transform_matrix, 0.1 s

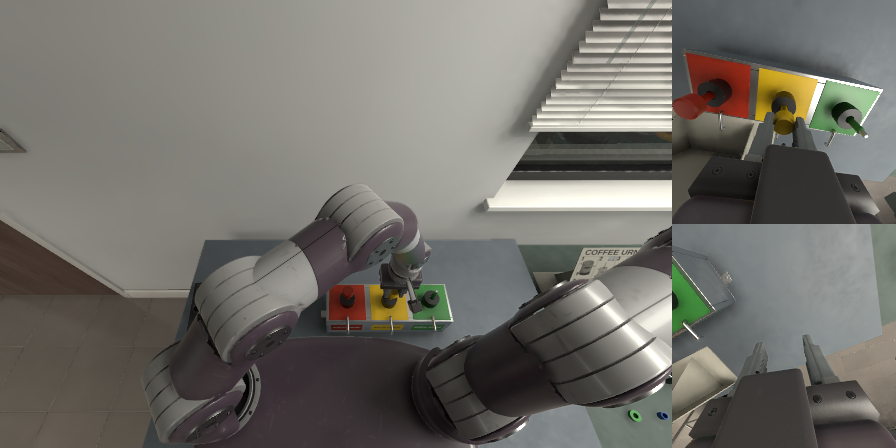R 177 -438 984, 1 -1 -100, -28 -96 0, 52. L 316 -156 982, 1 0 -100, 0 -100 0, 29. Base. Head 0 55. Camera 11 -1 1734, 58 0 -82, 0 -100 0
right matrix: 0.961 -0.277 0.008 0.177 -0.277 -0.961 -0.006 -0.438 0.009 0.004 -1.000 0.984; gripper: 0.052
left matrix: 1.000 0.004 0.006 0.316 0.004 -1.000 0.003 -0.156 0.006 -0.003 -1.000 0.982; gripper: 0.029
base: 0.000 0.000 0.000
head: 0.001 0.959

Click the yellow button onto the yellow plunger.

right matrix: 0.961 -0.277 0.007 0.178 -0.277 -0.961 -0.006 -0.439 0.008 0.003 -1.000 0.983
left matrix: 1.000 0.003 0.001 0.317 0.003 -1.000 0.003 -0.157 0.001 -0.003 -1.000 0.984; gripper: 0.023
head: 0.004 0.960
